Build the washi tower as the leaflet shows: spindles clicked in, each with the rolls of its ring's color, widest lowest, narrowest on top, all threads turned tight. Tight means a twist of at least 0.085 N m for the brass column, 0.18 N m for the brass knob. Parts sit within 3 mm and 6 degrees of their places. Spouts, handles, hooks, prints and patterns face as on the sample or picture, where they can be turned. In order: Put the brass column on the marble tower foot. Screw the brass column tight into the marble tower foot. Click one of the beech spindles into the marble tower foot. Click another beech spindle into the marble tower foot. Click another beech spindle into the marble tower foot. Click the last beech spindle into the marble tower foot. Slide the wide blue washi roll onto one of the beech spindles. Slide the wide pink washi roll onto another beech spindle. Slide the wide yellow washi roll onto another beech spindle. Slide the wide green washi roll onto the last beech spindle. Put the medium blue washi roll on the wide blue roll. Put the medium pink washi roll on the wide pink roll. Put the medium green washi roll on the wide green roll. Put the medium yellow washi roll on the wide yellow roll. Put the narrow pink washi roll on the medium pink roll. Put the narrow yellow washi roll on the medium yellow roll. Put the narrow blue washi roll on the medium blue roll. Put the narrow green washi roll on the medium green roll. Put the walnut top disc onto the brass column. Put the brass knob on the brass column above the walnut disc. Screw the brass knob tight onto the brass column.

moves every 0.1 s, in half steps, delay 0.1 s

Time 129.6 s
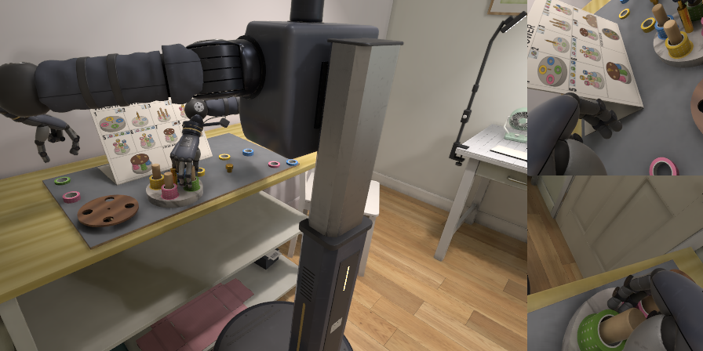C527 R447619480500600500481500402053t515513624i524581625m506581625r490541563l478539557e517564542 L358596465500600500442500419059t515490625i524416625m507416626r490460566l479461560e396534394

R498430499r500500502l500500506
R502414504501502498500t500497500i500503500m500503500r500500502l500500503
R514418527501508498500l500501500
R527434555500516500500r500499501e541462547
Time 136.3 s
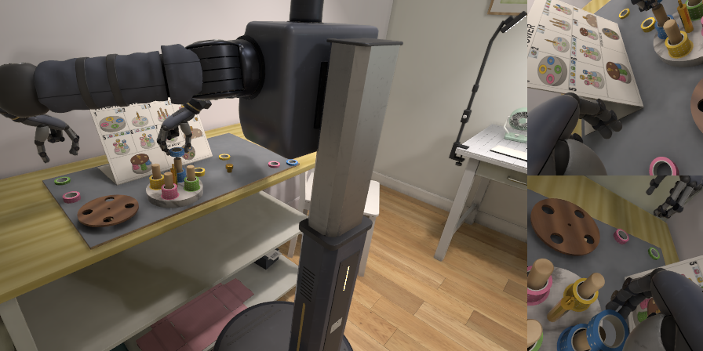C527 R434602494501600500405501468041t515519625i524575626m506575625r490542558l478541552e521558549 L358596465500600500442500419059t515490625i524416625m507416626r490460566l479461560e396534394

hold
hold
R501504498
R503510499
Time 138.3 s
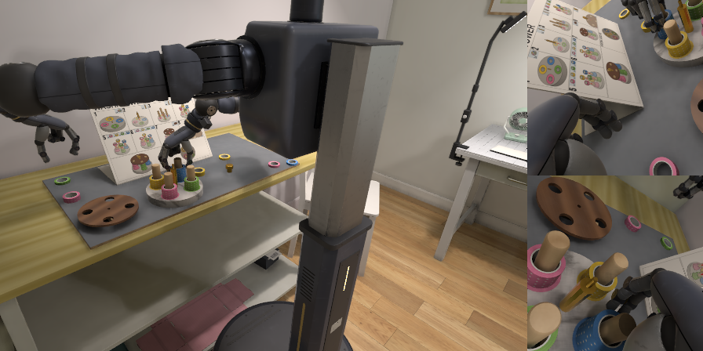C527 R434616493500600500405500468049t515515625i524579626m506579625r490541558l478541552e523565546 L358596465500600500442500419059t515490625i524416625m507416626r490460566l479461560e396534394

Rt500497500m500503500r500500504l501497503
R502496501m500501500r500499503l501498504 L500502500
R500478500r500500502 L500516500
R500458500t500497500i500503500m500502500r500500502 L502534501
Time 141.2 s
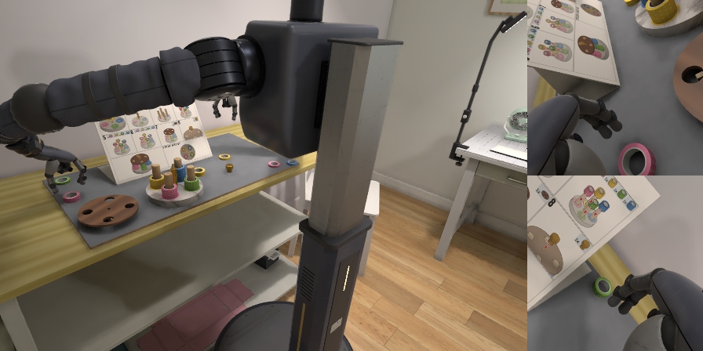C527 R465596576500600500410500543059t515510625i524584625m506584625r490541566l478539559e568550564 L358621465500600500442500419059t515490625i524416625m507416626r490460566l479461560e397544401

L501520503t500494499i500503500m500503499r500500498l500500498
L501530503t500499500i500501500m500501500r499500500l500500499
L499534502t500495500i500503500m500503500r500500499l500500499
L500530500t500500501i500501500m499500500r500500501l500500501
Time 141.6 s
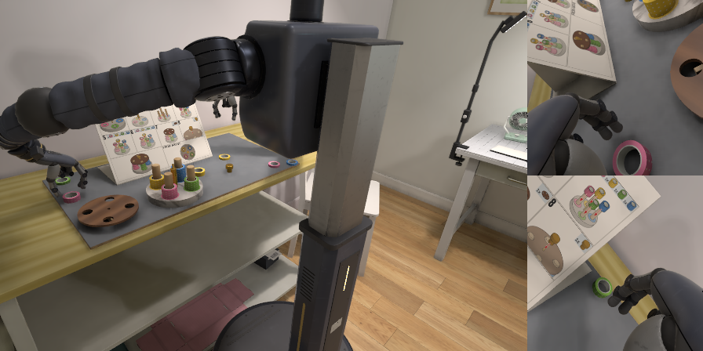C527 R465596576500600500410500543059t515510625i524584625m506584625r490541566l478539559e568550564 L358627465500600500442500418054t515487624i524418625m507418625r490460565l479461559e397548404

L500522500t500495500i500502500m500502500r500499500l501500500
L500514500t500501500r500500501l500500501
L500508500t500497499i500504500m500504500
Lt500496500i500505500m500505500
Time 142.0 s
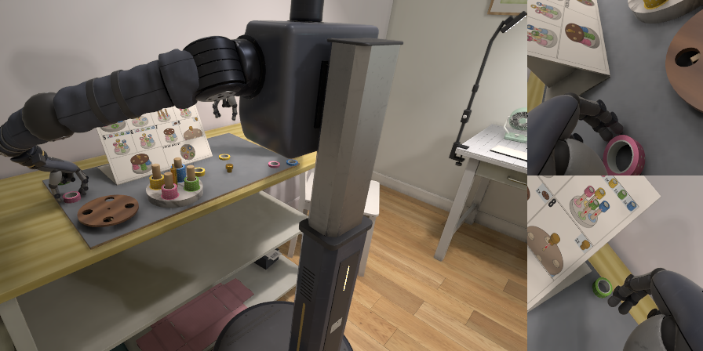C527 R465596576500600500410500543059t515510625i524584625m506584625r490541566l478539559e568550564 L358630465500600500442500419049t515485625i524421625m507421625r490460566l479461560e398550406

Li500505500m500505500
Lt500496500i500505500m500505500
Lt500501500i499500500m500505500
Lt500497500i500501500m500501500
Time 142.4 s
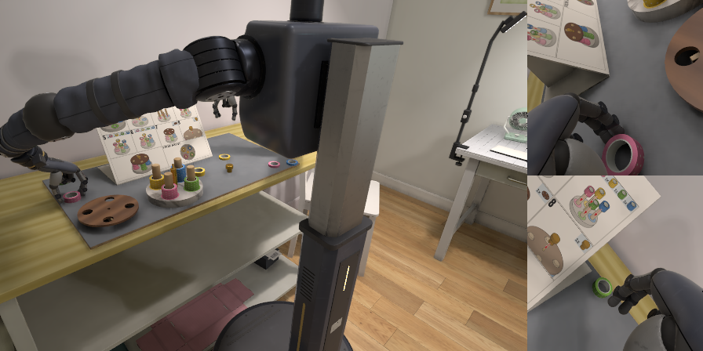C527 R465596576500600500410500543059t515510625i524584625m506584625r490541566l478539559e568550564 L358630466500600500442500419043t515483625i524425625m506426626r490460566l479461560e398550406

Lt500491498i500502499m500501499r500499498l500500498
Li500503499r500500497l501500497
Li499504500m500504499r500500497
L500498500t501493499i499505500r500500497l501499497
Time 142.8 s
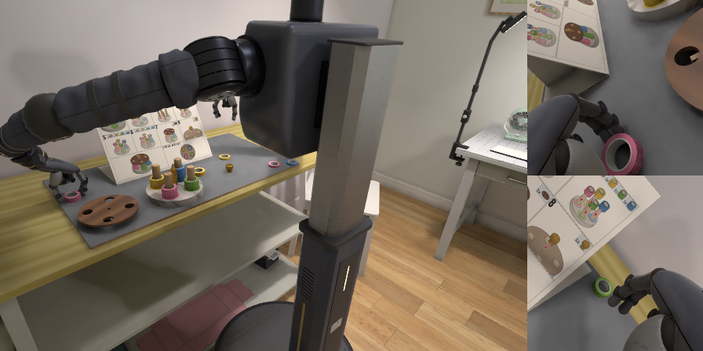C527 R465596576500600500410500543059t515510625i524584625m506584625r490541566l478539559e568550564 L358630465500600500442500419041t515481624i524424625m506425625r490460563l479461557e398550406

L503482499r500500497
L507462500r500500497l500500498
L526446500r500500497l500500498e495460455
L549440500500502500500
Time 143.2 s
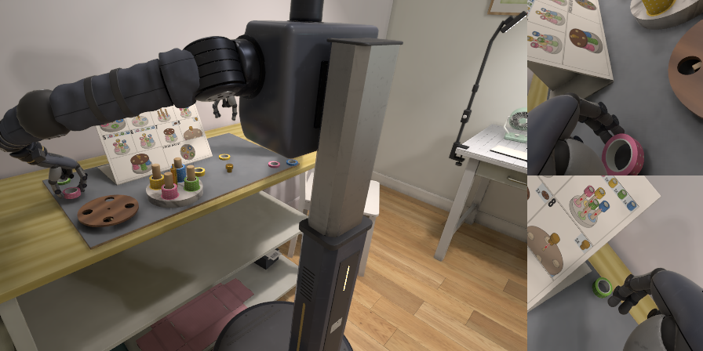C527 R465596576500600500410500543059t515510625i524584625m506584625r490541566l478539559e568550564 L360624466500600500442500419041t515481624i524425626m506426625r490460560l479460554e397545400

L569440498500504500500
L580444500r499499499l500499499
L589450501501504498500
L591454502
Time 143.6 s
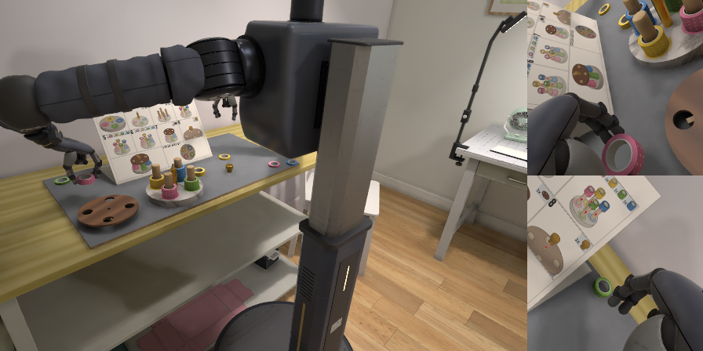C527 R465596576500600500410500543059t515510625i524584625m506584625r490541566l478539559e568550564 L376612466499600500440499420041t515481624i524425626m506426625r490459558l478459553e399537386

L593458501501504498500r500499499
L595462503499504497500
L596466501499504497500
L596470501500504500500
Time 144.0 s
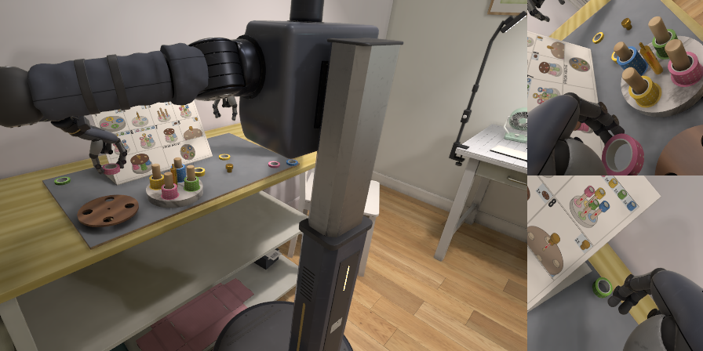C527 R465596576500600500410500543059t515510625i524584625m506584625r490541566l478539559e568550564 L397603466500600500438500422041t515481624i524425626m506426625r490458558l478459553e402533378

L599474500500504500500
L599478500501504498500
L599486500501504498500
L596494501500504500500
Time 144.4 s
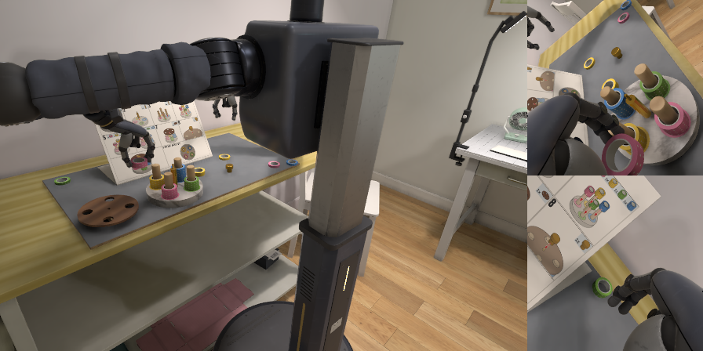C527 R465596576500600500410500543059t515510625i524584625m506584625r490541566l478539559e568550564 L418599466500600500436500423041t515481624i524425626m506426625r490458558l478459553e404531373

L584504501
L566512501499502497500
L539516501
L519518500500502500500
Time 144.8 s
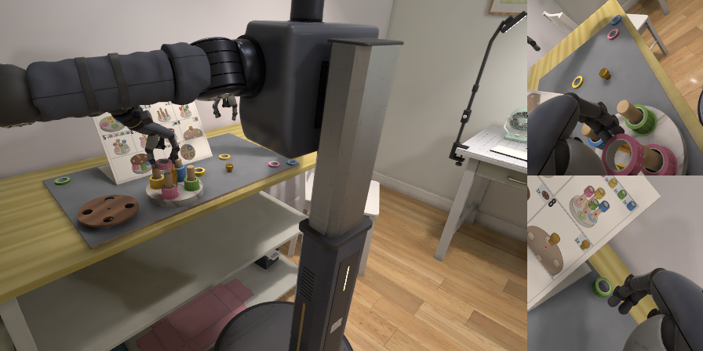C527 R465596576500600500410500543059t515510625i524584625m506584625r490541566l478539559e568550564 L432601466500600500435500424041t515481624i524425626m506426625r490458558l478459553e404532374

hold
hold
L500500500
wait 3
L500504500e497494501
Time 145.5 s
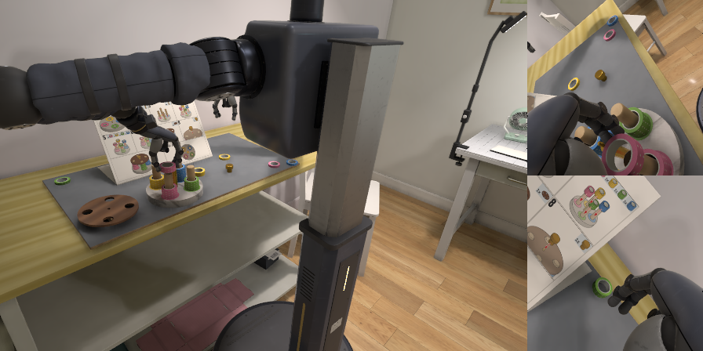C527 R465596576500600500410500543059t515510625i524584625m506584625r490541566l478539559e568550564 L433602466500600500434500425041t515481624i524425626m506426625r490458558l478459553e403533375

L500510500
L500516500
L501520498
L498524499
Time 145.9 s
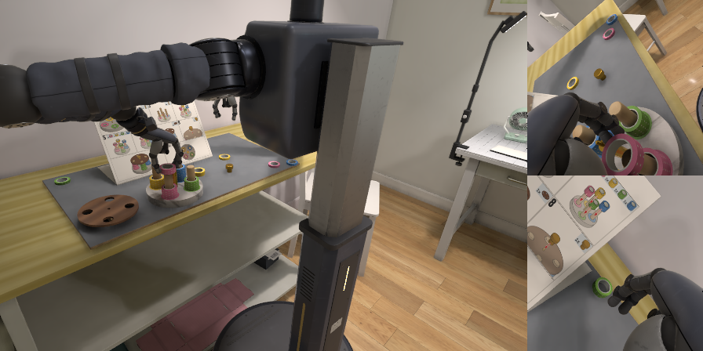C527 R465596576500600500410500543059t515510625i524584625m506584625r490541566l478539559e568550564 L433605466500600500434500425041t515481624i524425626m506426625r490458558l478459553e403533376

L500526500
L500532500
L500536500
L500532500
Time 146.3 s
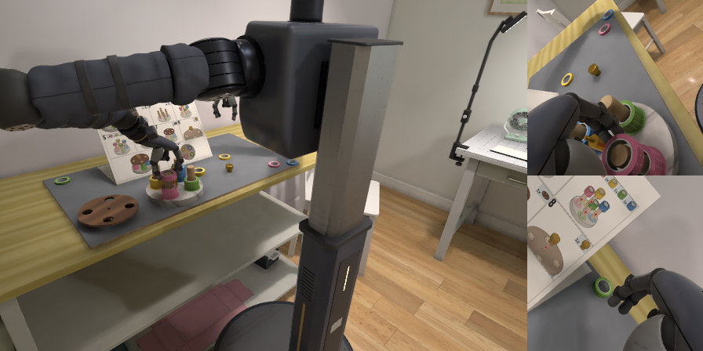C527 R465596576500600500410500543059t515510625i524584625m506584625r490541566l478539559e568550564 L433611466500600500434500425041t515481624i524425626m506426625r490458558l478459553e402535378

L500524500t500493499r500499499l500500499
L500516500
L501508498t500495499i500503499m500503499
L500502500t500498500i500501500m500501500r500500501l500500501
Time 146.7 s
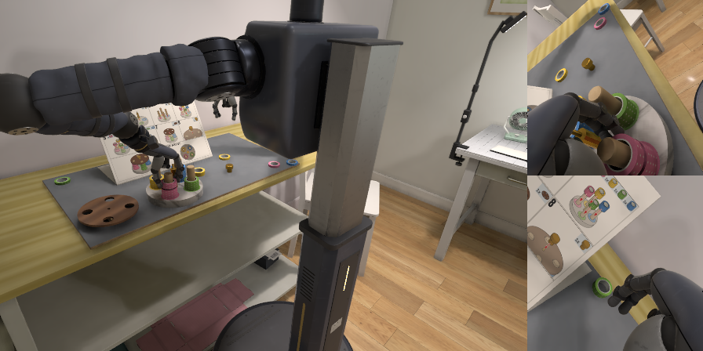C527 R465596576500600500410500543059t515510625i524584625m506584625r490541566l478539559e568550564 L433616466500600500434500425041t515481624i524425626m506426625r490458557l478459552e402536379

Lt500501500i500499500m500499500r500501501
Lt500502500i500497500m500497500
Lt500503500i500496500m500496500
Lt500504500i500496500m500496500
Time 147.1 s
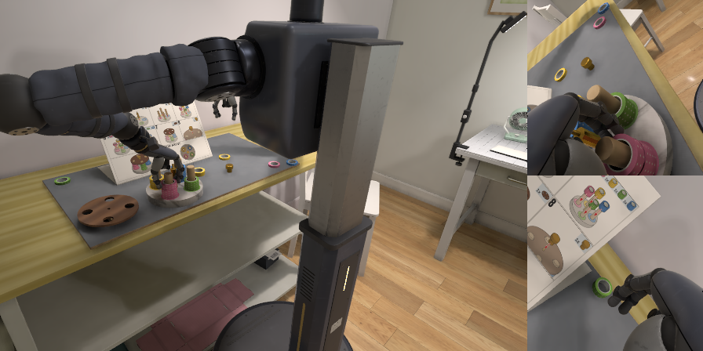C527 R465596576500600500410500543059t515510625i524584625m506584625r490541566l478539559e568550564 L433616466500600500434500425046t515484624i524422625m506423625r490459558l478459553e402536379

Li500497500m500496500r500500502l501501502
Li500498500r500500504l501501504
R497500501 L500496500t500501500r500501503l500500503
R485498509 L500482500t500501500r500500502l500500503
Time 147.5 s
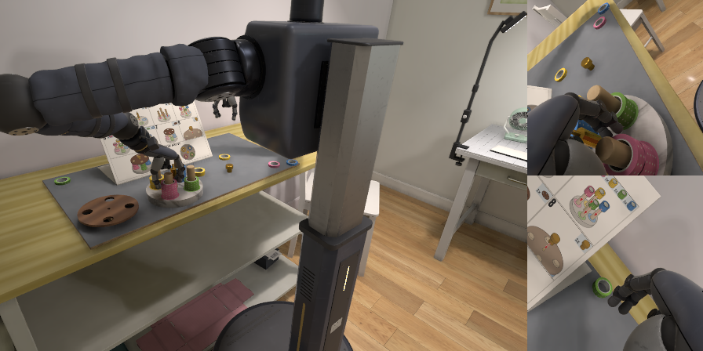C527 R465596576500600500410500543059t515510625i524584625m506584625r490541566l478539559e568550564 L433616466500600500434500425053t515487624i524419625m506419625r490459561l478460556e402536379

R466498521 L500462500t500503500i500497500m500497500r500500502
R445508532e442496502 L501440498r500500503
R430522541 L496426500l500500501
R424538547 L474426507500494500500r500500502
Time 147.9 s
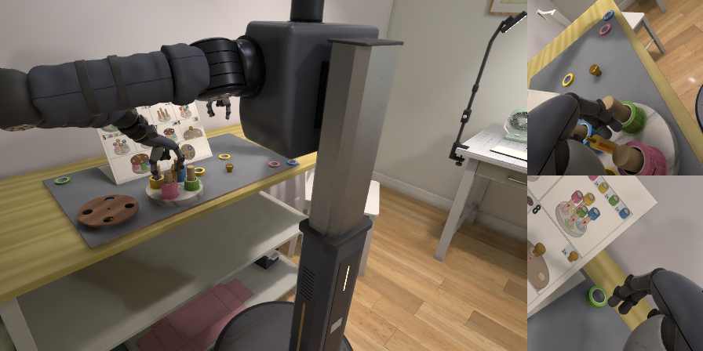C527 R454598582500600500410500543059t515510625i524584625m506584625r490541566l478539559e556550564 L433604466499600500434500425058t515489624i524416625m507416625r490459564l478460558e403533375

R420550549 L450436516500486500500
R422562546 L427458523500480500500r500501501l501501501
R429568543 L410478527499480497500r500501501
R445566532 L405492528499480497500
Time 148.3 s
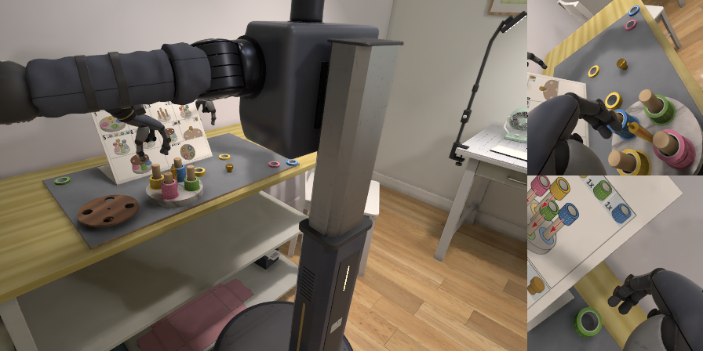C527 R438610592500600500410500543059t515510625i524584625m506584625r490541566l478539559e535554558 L418594471500600500444500417058t515490624i524416625m507416625r490460566l479461559e403531375

R464560520 L408500527500480500500
R485546509 L422504522501484503500e489498521
R496530502 L439506519501488503500
R501514498 L461508513502490501500
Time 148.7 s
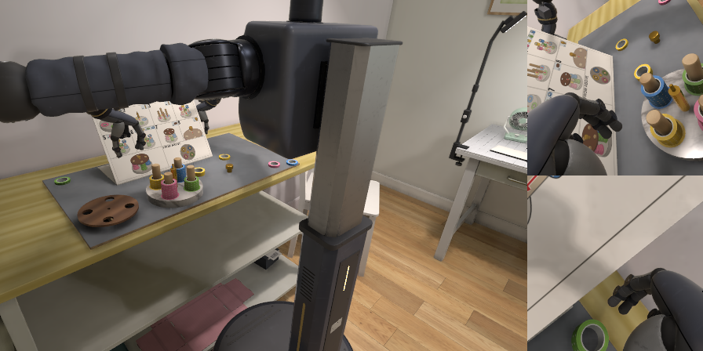C527 R433620595500600500410500543059t515510625i524584625m506584625r490541566l478539559e526557552 L401595476500600500455500411058t515490624i524416625m507416625r490460566l479461559e401531379

L479510508500494500500
R500500500 L491506504
hold
L501500498
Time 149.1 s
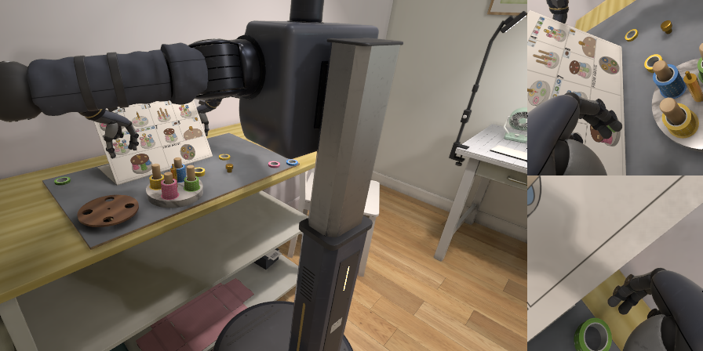C527 R433621595500600500410500543059t515510625i524584625m506584625r490541566l478539559e526557552 L398596477500600500457500410058t515490624i524416625m507416625r490460566l479461559e401532381

hold
hold
hold
R499510502i500499500m500499500
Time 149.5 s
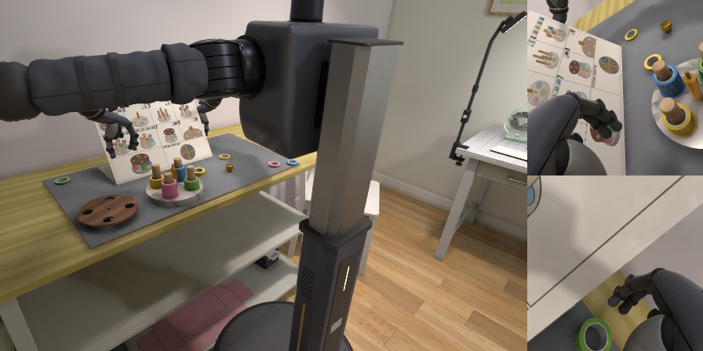C527 R433621595500600500410500543059t515510625i524584625m506584625r490541566l478539559e526557552 L398596477500600500457500410058t515490624i524416625m507416625r490460566l479461559e401532381

R501520503t500505500i499497500m500497500r500500499l501500499 L500500500
R502530501t500502500i500497500r500500501l501500500
R500532500t500502500r500500501
R500530500t500507499i500496499m500496499r500500498l500501499
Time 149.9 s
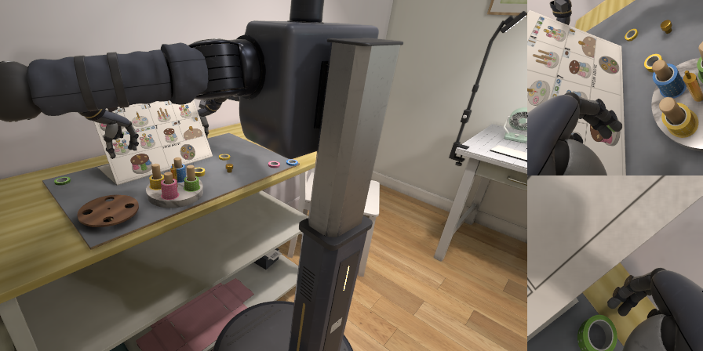C527 R433627595500600500410500543054t515512625i524581626m506581625r490541566l479539559e524559550 L398596477500600500457500410058t515490624i524416625m507416625r490460566l479461559e401532381

R500522500t500502500i500499500m500499500r500499500l500500501
R500514500t500499500r500500501l500500501
R500508500t500503500i500496500m500496500
Ri500495500m500495500
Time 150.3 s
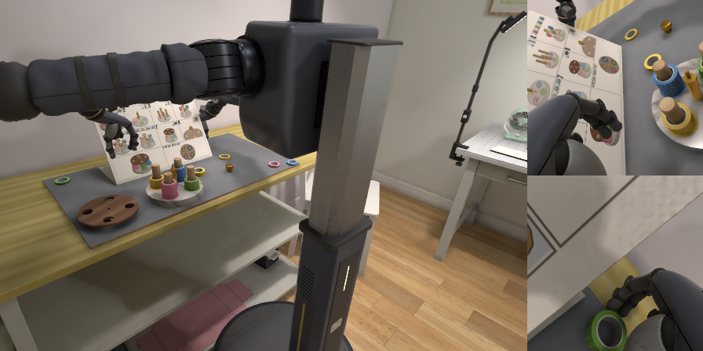C527 R433630595500600500410500543049t515515625i524579625m506579625r490540566l479539560e522560548 L398596477500600500457500410058t515490624i524416625m507416625r490460566l479461559e401532381

Ri500495500m500495500
Rt500504500i500495500m500495500
Rt500501500i500499500m500499500
Rt500506499i499498499m500498499r500500498l500500499
Rt501508499r500500497l501500497
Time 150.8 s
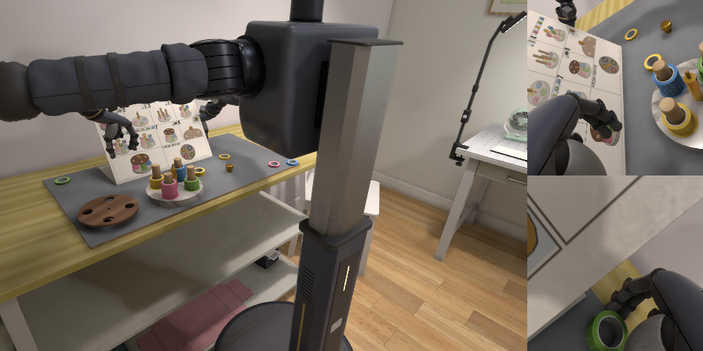C527 R433630595500600500410500543042t515517624i524575625m506574625r490541566l479539560e522560548 L398596477500600500457500410058t515490624i524416625m507416625r490460566l479461559e401532381

Rt501509499i500497500m500497499
Ri500496500m500496499r500500497l501500497
R500496500t500507499r500500497
R503480499498498499500l500500498
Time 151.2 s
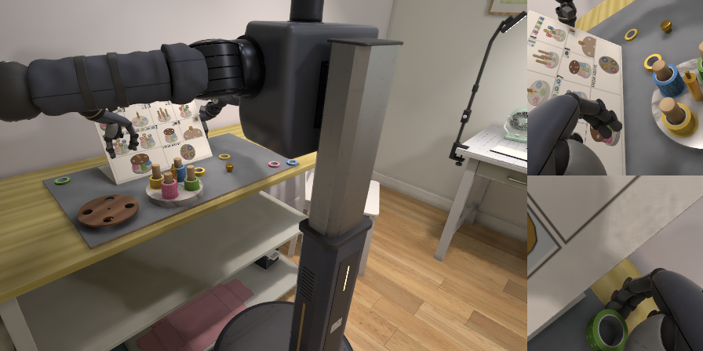C527 R433630595500600500410500543041t515519624i524575625m506575625r490540562l479539556e522560548 L398596477500600500457500410058t515490624i524416625m507416625r490460566l479461559e401532381

R509464496500496500500r500500497l500500498
R533456485500490500500e570490543
R561458467500484500500r500501498l500501498e602492552
R579460453500478500500
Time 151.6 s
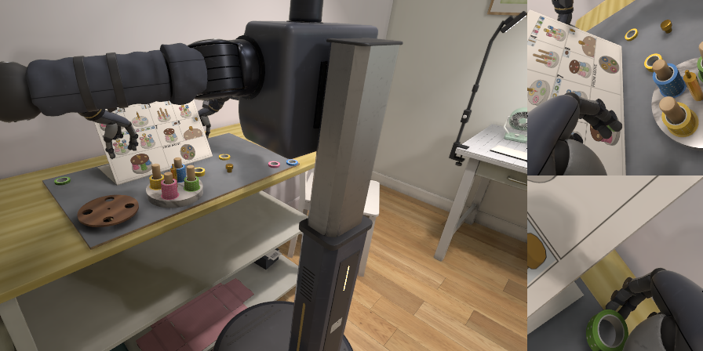C527 R439622592500600501407500537041t515519624i524575625m506575625r491540559l479540554e535558556 L397596477500600500457500410058t515490624i524416625m507416625r490460566l479461559e401532381

R584464441498476499500
R581466435498476499500r499501499l500501499
R577468430498476499500
R570468426498476499500
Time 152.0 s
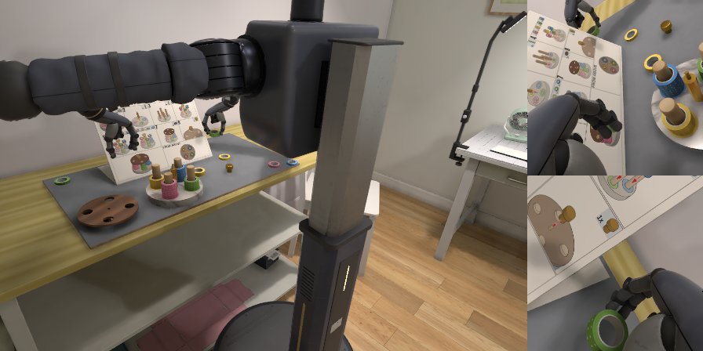C527 R456614579500600501402500520041t515519624i524575625m506574625r490542558l479541552e558557561 L398596477500600500457500410058t515490624i524416625m507416625r490460566l479461559e401532381

R566470421498476499500e576482507
R560470415497476501500e568480505
R556472410497476501500
R545474405498476499500
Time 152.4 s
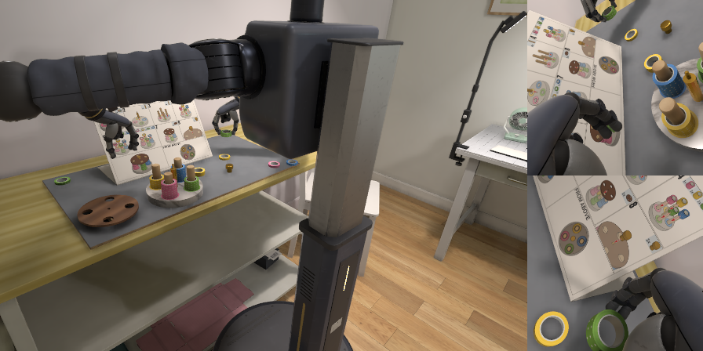C527 R470608561499600501400499503041t515519624i524575625m506574625r490542558l478541552e573554562 L398596477500600500457500410058t515490624i524416625m507416625r490460566l479461559e401532381

R535474402498476499500
R524476397498476499500
R515478396498476499500
R504480394498476499500
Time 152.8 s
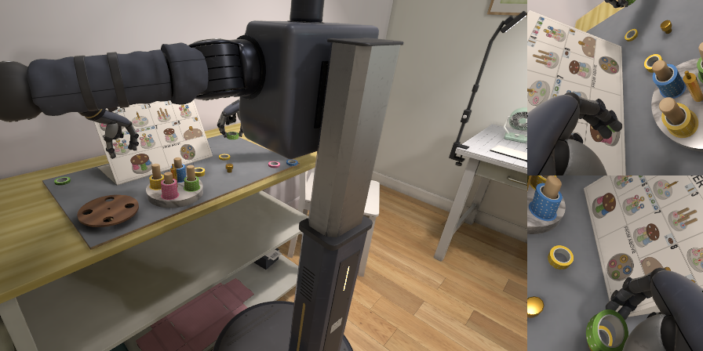C527 R475603539500600501401500485041t515519624i524575625m506574625r490542558l478541552e577554562 L398596477500600500457500410058t515490624i524416625m507416625r490460566l479461559e401532381

R494482395498478499500
R483484395498478499500e446510504
R473486399498476499500
R464490400500476500500
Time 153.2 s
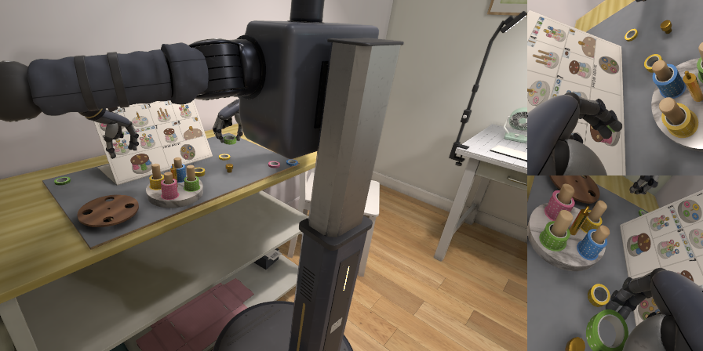C527 R473599517500600500405500468041t515519624i524575625m506574625r490542558l478541552e566556562 L398596477500600500457500410058t515490624i524416625m507416625r490460566l479461559e401532381

R457492403500476500500
R449494407500476500500
R443498410498478499500
R436502413498478499500
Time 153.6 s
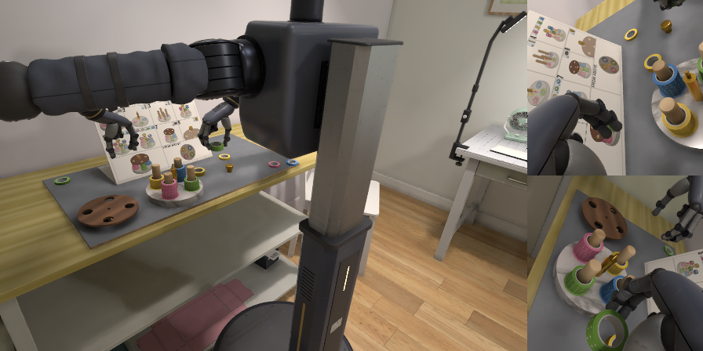C527 R462598496501600500412501452041t515519624i524575625m506574625r490542558l478541552e544560558 L398596477500600500457500410058t515490624i524416625m507416625r490460566l479461559e401532381

R435504419499478502500
R441510435499480502500
R452514452499484502500
R468514468499490502500
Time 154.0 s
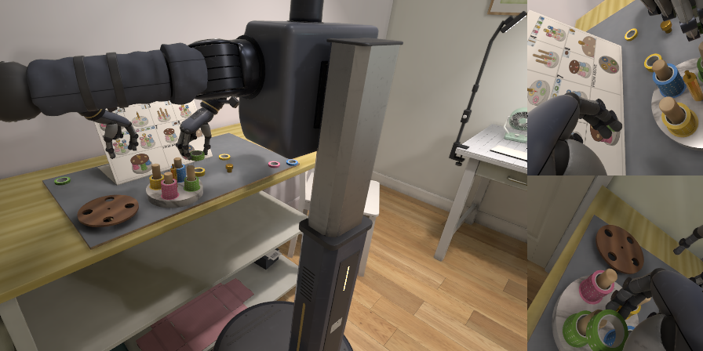C527 R449600482501600500420500440041t515519624i524575625m506574625r490542558l478541552e527562550 L398596476500600500457500410058t515490624i524416625m507416625r490460566l479461559e401532381

R484512483500494500500e479498489
R493508496
hold
hold
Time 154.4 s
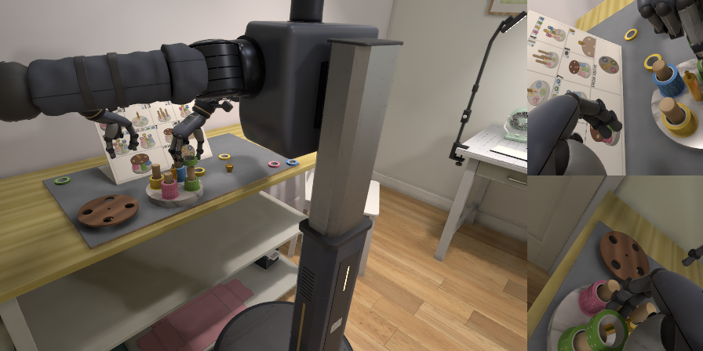C527 R447602479501600500422501438041t515519624i524575625m506574625r490542558l478541552e523562548 L398596477500600500457500410058t515490624i524416625m507416625r490460566l479461559e401532381

R502500501501500503500
hold
R500500500500500500500
hold
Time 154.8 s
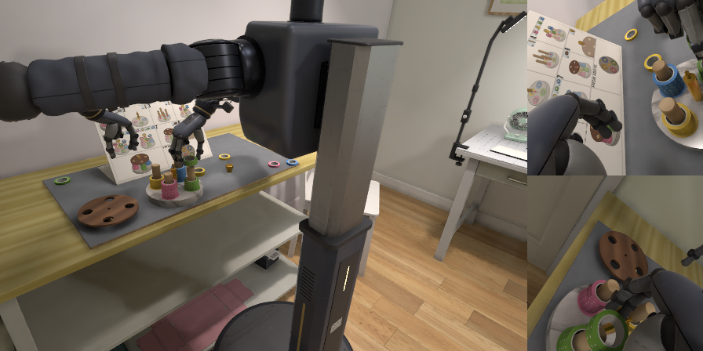C527 R447602479500600500422500438041t515519624i524575625m506574625r490542558l478541552e524562548 L398596477500600500457500410058t515490624i524416625m507416625r490460566l479461559e401532381

R500500500
R502504501
R502510501
R503516499
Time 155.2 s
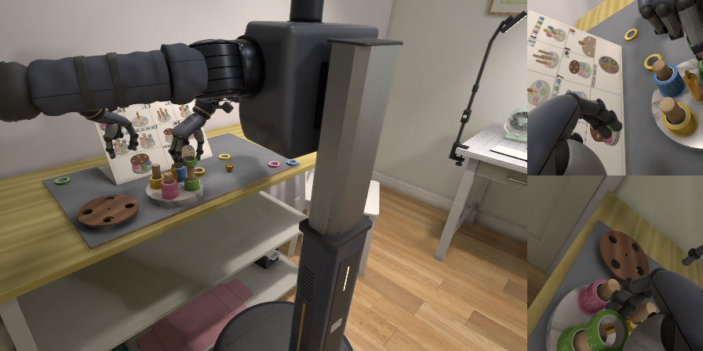C527 R447603480500600500422500438041t515519624i524575625m506574625r490542558l478541552e524563548 L398596477500600500457500410058t515490624i524416625m507416625r490460566l479461559e401532381

R503520499
R502524501
R500526500
R500532500
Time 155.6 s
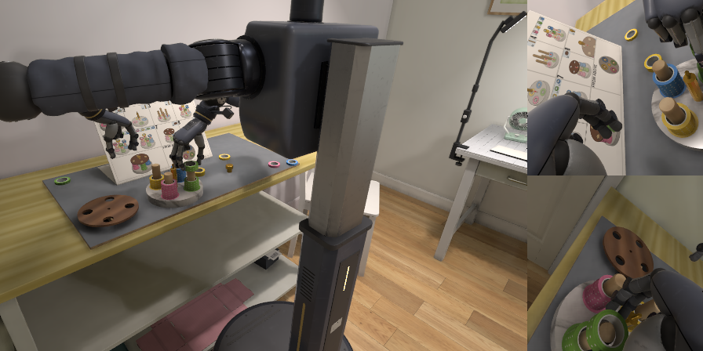C527 R447608480500600500422500438041t515519624i524575625m506574625r490542558l478541552e525565548 L398596477500600500457500410058t515490624i524416625m507416625r490460566l479461559e401532381

R500536500
R502532501
R500524500
R500514500
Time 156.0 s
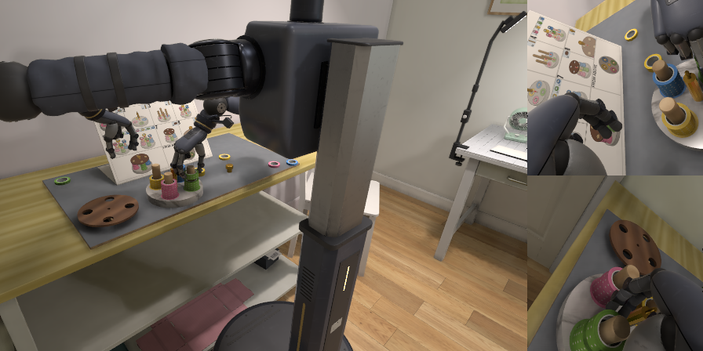C527 R447615480500600500422500438041t515519624i524575625m506574625r490542558l478541552e527568546 L398596477500600500457500410058t515490624i524416625m507416625r490460566l479461559e401532381

R500508500t500505500i500497500m500497500
Rt500502500i500499500m500499500
Rt500499500i500501500m500501500
Rt500498500i500503500m500502500
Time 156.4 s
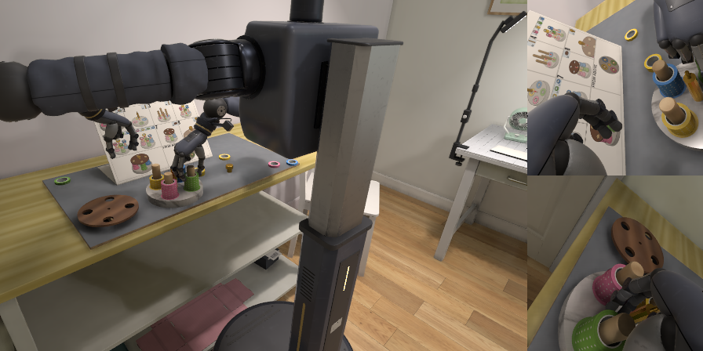C527 R447616480500600500422500438043t515518625i524575626m506575625r490542558l478541552e527569546 L398596477500600500457500410058t515490624i524416625m507416625r490460566l479461559e401532381

Rt500497500i500504500m500504500
Rt500496500i500504500m500505500
Rt500496500i500504500r500500502l500498502
Rl501498503
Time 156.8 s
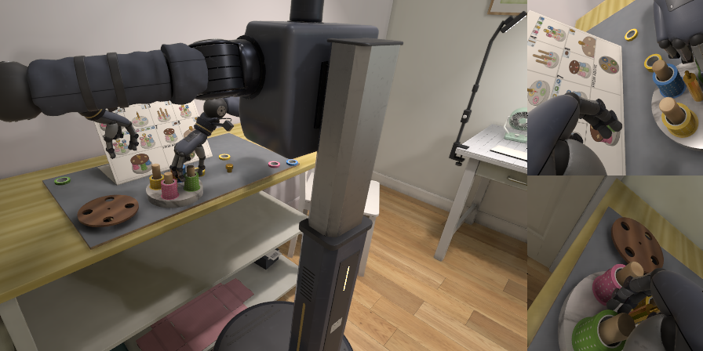C527 R447616480500600500422500438051t515514625i524580626m506580625r490542558l478541553e527569546 L398596477500600500457500410058t515490624i524416625m507416625r490460566l479461559e401532381

R500496500m500501500r500499506l500499505 L502500504
R500480500l500500504 L510496518
R500456500t500497500i500502500m500503500r500499505l500500503 L520496536
R502432501r500500502 L534500554
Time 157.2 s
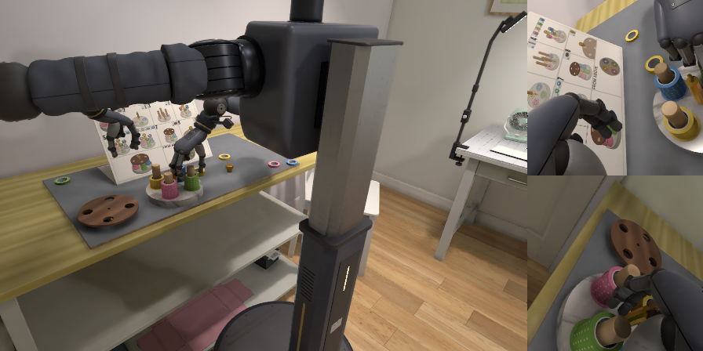C527 R447611480500600500422500438055t515512625i524582626m506582625r490541564l478539558e526567547 L400596480500600500457500410058t515490624i524416625m507416625r490460566l479461559e399532384

R507416507r500500502l501500501 L549508568
R533424530r500500501l501500501 L561516576
R562444555500498500500 L568524576
R580464569500496500500 L577528574e487514577
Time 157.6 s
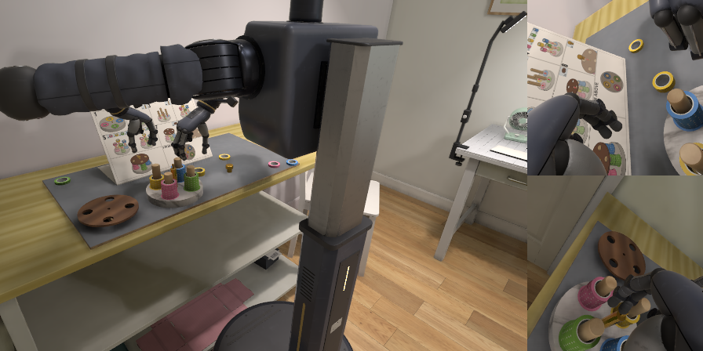C527 R454596485500600500422500437058t515510625i524583626m506584625r490540566l479539559e531560554 L412599496500600500457500410058t515490624i524416625m507416625r490460566l479461559e396537398

R584474573498496499500 L582530570
R586482574498496499500e607470540 L582534561
R584486573501496498500 L583542552
R584488573501496498500 L583548545
